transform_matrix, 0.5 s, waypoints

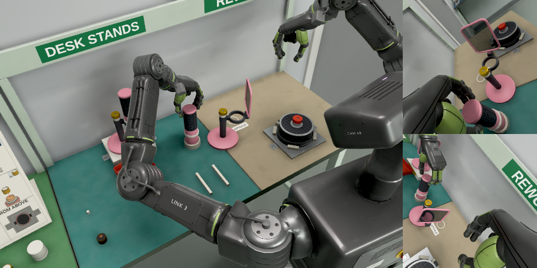R 486 -104 1101, -2 0 -100, 83 56 -1, 30, tips 15 24 124, 24 69 125, 6 69 125, -10 40 66, -21 39 59. L 546 194 960, 0 0 -100, -34 94 0, 45, tips 15 -17 124, 24 -76 125, 6 -77 125, -10 -40 66, -21 -39 59. Base. Camera -218 433 1647, 67 -24 -71, -38 -92 -4
right matrix: -0.557 0.831 -0.016 0.486 0.831 0.557 0.000 -0.104 0.009 -0.013 -1.000 1.101; gripper: 0.030; thumb: 0.015 0.024 0.124; index: 0.024 0.069 0.125; middle: 0.006 0.069 0.125; ring: -0.010 0.040 0.066; little: -0.021 0.039 0.059
left matrix: -0.941 -0.339 0.000 0.546 -0.339 0.941 0.001 0.194 0.000 0.001 -1.000 0.960; gripper: 0.045; thumb: 0.015 -0.017 0.124; index: 0.024 -0.076 0.125; middle: 0.006 -0.077 0.125; ring: -0.010 -0.040 0.066; little: -0.021 -0.039 0.059
base: 0.000 0.000 0.000

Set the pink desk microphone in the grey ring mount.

right matrix: -0.557 0.831 -0.016 0.486 0.831 0.557 0.001 -0.104 0.009 -0.013 -1.000 1.101; middle: 0.006 0.070 0.125
left matrix: -0.941 -0.340 0.000 0.546 -0.340 0.941 0.001 0.193 0.000 0.001 -1.000 0.953; gripper: 0.036; thumb: 0.015 -0.020 0.124; index: 0.024 -0.072 0.125; middle: 0.005 -0.073 0.125; ring: -0.010 -0.041 0.066
